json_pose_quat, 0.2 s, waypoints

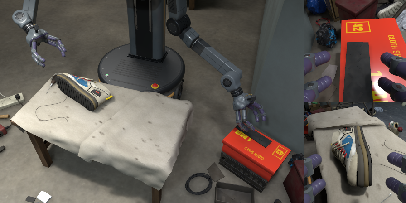R 478 -282 567, 34 81 -48, 92 -39 0, 102, tips 22 -61 176, 22 60 176, -22 60 176, -22 -60 176. L 320 768 278, 33 66 -68, 88 -47 -2, 77, tips 22 48 176, 22 -48 176, -22 -48 176, -22 48 176. Camera 1419 614 1372, -68 -26 -69, -34 94 -1
{"right": {"position": [0.478, -0.282, 0.567], "rotation": [0.280, -0.719, -0.474, -0.425], "gripper": 0.102, "thumb": [0.022, -0.061, 0.176], "index": [0.022, 0.060, 0.176], "middle": [-0.022, 0.060, 0.176], "ring": [-0.022, -0.060, 0.176]}, "left": {"position": [0.320, 0.768, 0.278], "rotation": [0.215, -0.788, -0.466, -0.338], "gripper": 0.077, "thumb": [0.022, 0.048, 0.176], "index": [0.022, -0.048, 0.176], "middle": [-0.022, -0.048, 0.176], "ring": [-0.022, 0.048, 0.176]}}

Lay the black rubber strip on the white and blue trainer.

{"left": {"position": [0.321, 0.771, 0.265], "rotation": [0.217, -0.788, -0.466, -0.338]}}
